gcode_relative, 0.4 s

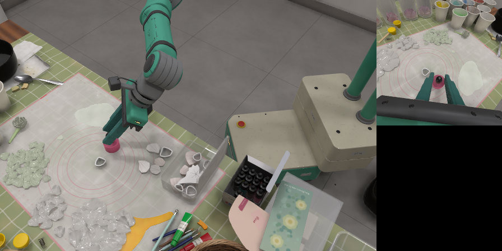R 615 329 63, 60 1 -80, 2 -100 1, 32. Camera 464 887 794, -8 -61 -79, -99 12 0

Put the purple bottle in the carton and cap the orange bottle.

G91 G1 X-0.1 Y-0.1 Z-2.6 A-1.3 B22.4 C16.5 S32.2
